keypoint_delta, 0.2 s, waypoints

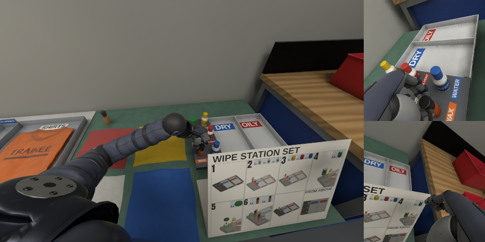R 403 233 111, 0 100 0, 41 0 91, 96, tips 15 -12 123, 21 106 124, 4 106 125, -13 107 122, -28 104 102. L 85 481 335, 16 98 -14, -63 0 -78, 18, tips 15 -30 124, 24 -64 125, 7 -63 125, -10 -43 56, -22 -42 51. Base. Head 24 44. Camera 566, 0 69 72, 100 0 0

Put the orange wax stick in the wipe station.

R500500500 L500506499510499512491499489t501483495i499508498m500509496r500501500l500500500 B500500500 E500500
